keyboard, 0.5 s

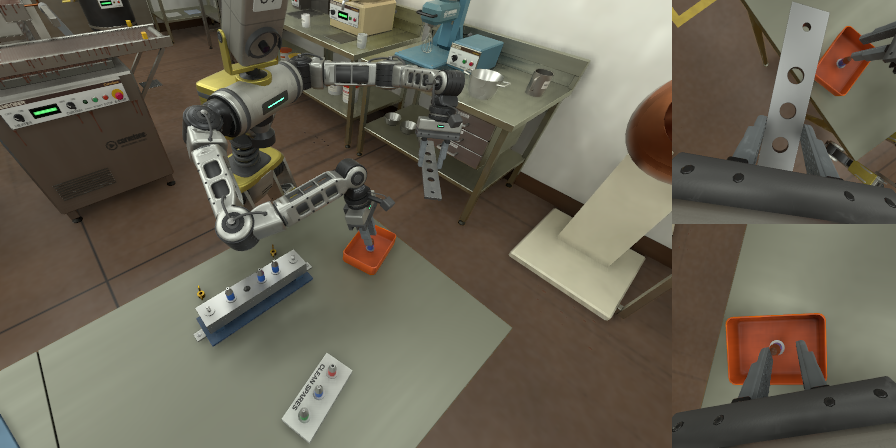R 123 652 570, 32 94 -12, -36 0 -93, 30. L 291 517 736, -4 95 -31, -99 0 14, 43. Base. Camera 741, 3 73 68, 100 -4 0

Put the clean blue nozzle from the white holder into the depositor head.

R> a36 r8 s104 k1 e8 l2 L> x9
